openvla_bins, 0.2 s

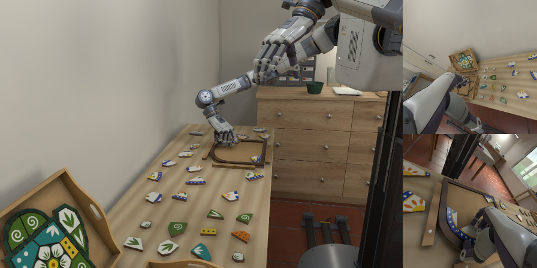R 102 50 1442, 2 94 34, 74 21 -64, 24, tips 17 20 107, 17 73 108, 7 45 63, -11 43 56, -22 41 51. L 182 -139 791, 3 94 33, 91 -16 39, 96, tips 15 12 123, 21 -106 124, 4 -106 125, -13 -107 122, -28 -104 102. Base. Camera 1338, -3 -94 -33

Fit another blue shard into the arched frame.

128 128 128 128 128 128 22 127 121 130 127 135 130 128 128 128 128 128 128 128 128 128 128 128 128 128 128 128 255 128 128 128 128 128 128 128 128 128 128 128 128 128 128 128 128 128 128
